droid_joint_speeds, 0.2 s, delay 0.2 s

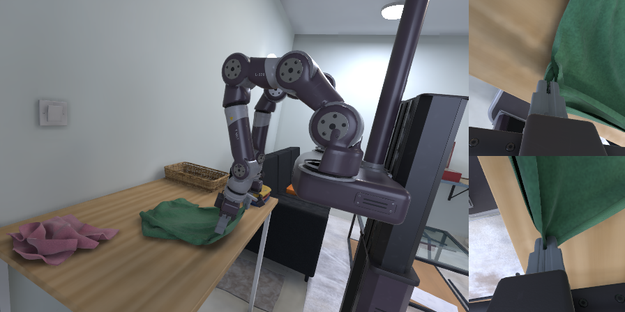R joints -12 32 57 91 -50 0 -26, 340 -127 70, 1 1 -100, 100 -3 1, 3. L joints -9 46 32 122 0 -35 31, 332 146 88, 25 -4 -97, 36 -92 13, 3. Torso joints 818. Base. Camera 69 759 463, 37 -91 -19, -91 -40 14

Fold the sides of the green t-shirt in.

[0.07, -0.13, -0.87, 0.71, 0.00, 0.05, -0.03, 0.96, 0.05, -0.49, -0.31, 0.16, -0.01, 0.55, -0.05, 0.96, 0.000, 0.000, 0.000, 0.00]
